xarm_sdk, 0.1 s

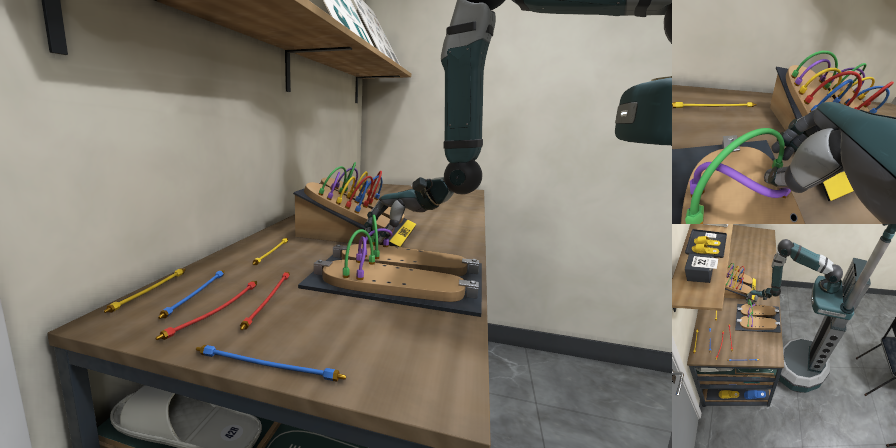R 584 -6 56, 41 32 -86, 83 -52 20, 20, tips 14 27 125, 24 62 126, 7 63 125. Base. Camera 219 822 307, 48 -84 -25, -87 -50 1
arm.set_servo_cartesian([583.8, -5.8, 56.4, 166.7, -28.2, 64.4])
arm.set_gripper_position(181)
arm.move_thumb(14.2, 27.3, 125.2)
arm.move_index(23.7, 62.5, 125.5)
arm.move_middle(6.9, 62.9, 125.1)
base.move(0.0, 0.0, 0.0)

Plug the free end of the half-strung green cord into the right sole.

arm.set_servo_cartesian([582.7, -6.2, 56.0, 166.8, -28.3, 64.5])
arm.set_gripper_position(128)
arm.move_thumb(15.2, 33.3, 125.2)
arm.move_index(23.7, 57.5, 125.5)
arm.move_middle(6.9, 57.9, 125.1)
